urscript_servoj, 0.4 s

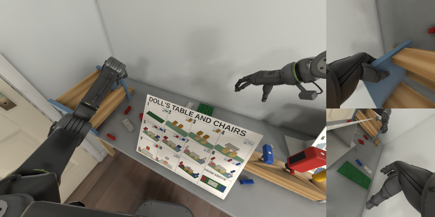R joints 97 72 -83 106 102 -61 -30, 524 -280 1049, 23 -8 -97, 50 86 5, 81, tips 13 -11 103, 18 86 105, 4 90 105, -11 90 102, -23 85 87. L joints 56 29 -32 74 13 -74 -41, 704 357 955, 27 78 -56, -81 50 30, 8, tips 25 -35 104, 18 -60 107, 3 -53 108, -11 -49 103, -25 -77 91. Torso joints 676. Base. Camera 135 10 1345, 67 8 -73, 12 -99 0
servoj([1.6885, 1.2582, -1.4399, 1.8493, 1.7832, -1.0680, -0.5303]) # right
rq_move(0) # right
set_thumb([0.013, -0.011, 0.103]) # right
set_index([0.018, 0.086, 0.105]) # right
set_middle([0.004, 0.090, 0.105]) # right
set_ring([-0.011, 0.090, 0.102]) # right
set_little([-0.023, 0.085, 0.087]) # right
servoj([0.9724, 0.5083, -0.5657, 1.2833, 0.2212, -1.2954, -0.7127]) # left
rq_move(229) # left
set_thumb([0.025, -0.035, 0.104]) # left
set_index([0.018, -0.060, 0.107]) # left
set_middle([0.003, -0.053, 0.108]) # left
set_ring([-0.011, -0.049, 0.103]) # left
set_little([-0.025, -0.077, 0.091]) # left
set_torso([0.676])
set_base([0.000, 0.000, 0.0000])

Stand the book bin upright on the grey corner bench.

servoj([1.6887, 1.2611, -1.4395, 1.8527, 1.7833, -1.0675, -0.5299]) # right
set_thumb([0.012, -0.010, 0.103]) # right
set_index([0.018, 0.089, 0.104]) # right
set_middle([0.004, 0.089, 0.105]) # right
set_little([-0.023, 0.088, 0.086]) # right
servoj([1.0083, 0.4629, -0.5947, 1.1751, 0.2111, -1.2888, -0.7379]) # left
rq_move(255) # left
set_thumb([0.022, -0.063, 0.088]) # left
set_index([0.017, -0.043, 0.103]) # left
set_middle([0.004, -0.043, 0.104]) # left
set_ring([-0.010, -0.050, 0.102]) # left
set_little([-0.025, -0.078, 0.090]) # left
